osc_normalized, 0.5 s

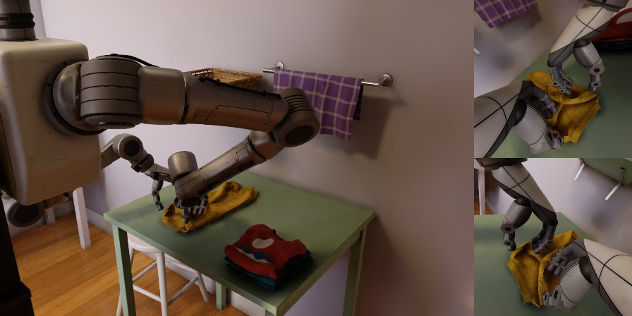R 461 -8 51, -4 10 -99, 92 40 1, 39, tips 14 23 134, 25 78 135, 7 79 136, -11 79 131. L 462 86 51, -5 -8 -100, -89 45 1, 40, tips 14 -23 134, 25 -78 135, 7 -79 136, -11 -79 131. Base. Camera -284 -814 662, 72 59 -36, 64 -77 0

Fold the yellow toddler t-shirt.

[0.013, -0.003, -0.177, 0.000, 0.000, 0.000, 0.26, 0.000, 0.000, 0.000, 0.000, 0.000, 0.000, 0.000, 0.000, 0.000, 0.000, 0.000, 0.000, 0.011, -0.012, -0.178, 0.000, 0.000, 0.000, 0.23, 0.000, 0.000, 0.000, 0.000, 0.000, 0.000, 0.000, 0.000, 0.000, 0.000, 0.000, 0.000, 0.000, 0.000, 0.000]
